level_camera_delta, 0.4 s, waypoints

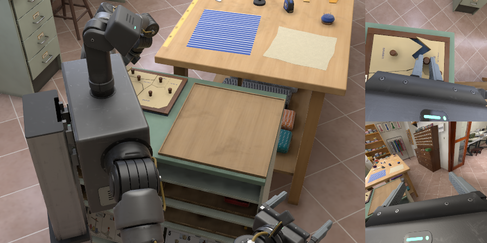R 275 839 672, 70 14 70, 71 -1 -71, 110. L -288 1201 1820, -52 82 26, 44 0 90, 16. Base. Camera 2087, 0 65 76, 100 0 0

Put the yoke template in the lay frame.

R500500500 L477532493500481500484 B500500500
